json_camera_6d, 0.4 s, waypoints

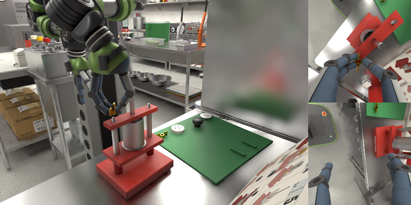R -229 -19 750, 29 96 5, 58 -14 -80, 126, tips 0 -75 146, 12 74 147, -12 74 147. L -99 12 516, 2 92 39, 99 4 -13, 8, tips 0 13 145, 12 -11 146, -12 -13 146. Camera 1307, -1 -92 -39
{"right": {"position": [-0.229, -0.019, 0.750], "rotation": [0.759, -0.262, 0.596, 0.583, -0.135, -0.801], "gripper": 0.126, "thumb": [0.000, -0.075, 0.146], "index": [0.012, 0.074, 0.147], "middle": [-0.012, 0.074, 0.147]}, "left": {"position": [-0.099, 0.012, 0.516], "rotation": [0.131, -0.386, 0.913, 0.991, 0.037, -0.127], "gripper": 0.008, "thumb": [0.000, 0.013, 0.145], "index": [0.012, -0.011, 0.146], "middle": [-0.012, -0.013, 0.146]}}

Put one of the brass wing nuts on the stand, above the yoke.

{"right": {"position": [-0.229, -0.019, 0.750], "rotation": [0.759, -0.262, 0.597, 0.583, -0.135, -0.801], "gripper": 0.126, "thumb": [0.000, -0.075, 0.146], "index": [0.012, 0.074, 0.147], "middle": [-0.012, 0.074, 0.147]}, "left": {"position": [-0.099, 0.023, 0.521], "rotation": [0.131, -0.386, 0.913, 0.991, 0.036, -0.127], "gripper": 0.000, "thumb": [0.000, 0.006, 0.143], "index": [0.012, -0.006, 0.144], "middle": [-0.012, -0.008, 0.144]}}
